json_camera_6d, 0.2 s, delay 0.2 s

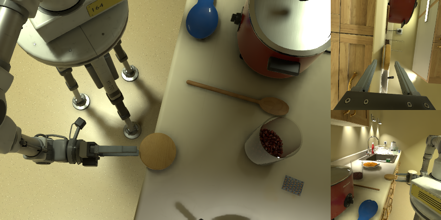R -87 112 963, 100 0 -1, -1 -26 -97, 52. Camera 972, 0 -26 -97
{"arm": {"position": [-0.087, 0.112, 0.963], "rotation": [0.002, -0.967, 0.256, -0.008, -0.256, -0.967], "gripper": 0.052}}

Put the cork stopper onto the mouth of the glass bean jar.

{"arm": {"position": [-0.065, 0.114, 0.964], "rotation": [0.002, -0.967, 0.256, 0.001, -0.256, -0.967], "gripper": 0.052}}
